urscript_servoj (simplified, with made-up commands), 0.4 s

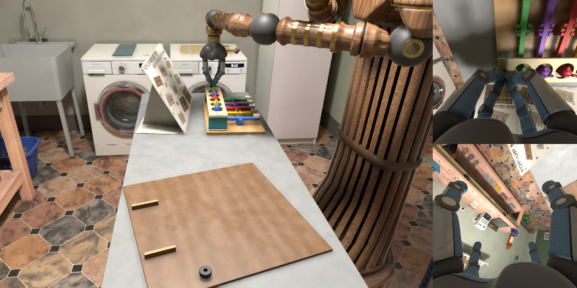R joints -51 115 59 88 -90 -96 -133, 774 -207 614, 57 3 -82, -1 100 3, 195, tips 0 -110 179, 109 0 179, 0 109 179, -109 0 179. L joints -36 91 -95 49 93 -87 29, 504 -464 128, 0 0 -100, -57 82 0, 6, tips 0 13 179, 12 0 179, 0 -13 179, -12 0 179. Torso joints 308. Base. Camera 897 1077 611, -23 -85 -46, -97 25 3
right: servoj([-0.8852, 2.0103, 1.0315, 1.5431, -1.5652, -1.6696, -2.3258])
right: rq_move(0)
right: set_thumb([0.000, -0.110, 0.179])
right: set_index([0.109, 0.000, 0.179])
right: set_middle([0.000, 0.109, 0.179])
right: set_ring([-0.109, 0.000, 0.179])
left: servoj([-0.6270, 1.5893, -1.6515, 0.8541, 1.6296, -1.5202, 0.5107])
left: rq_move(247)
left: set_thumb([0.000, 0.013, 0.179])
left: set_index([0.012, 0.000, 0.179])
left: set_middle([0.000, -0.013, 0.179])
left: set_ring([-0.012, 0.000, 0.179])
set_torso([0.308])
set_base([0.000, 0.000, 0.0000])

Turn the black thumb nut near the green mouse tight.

right: servoj([-0.8845, 2.0111, 1.0351, 1.5438, -1.5658, -1.6669, -2.3272])
left: servoj([-0.6311, 1.5764, -1.6494, 0.8440, 1.6217, -1.5137, 0.0164])
left: rq_move(250)
left: set_thumb([0.000, 0.012, 0.178])
left: set_middle([0.000, -0.012, 0.180])
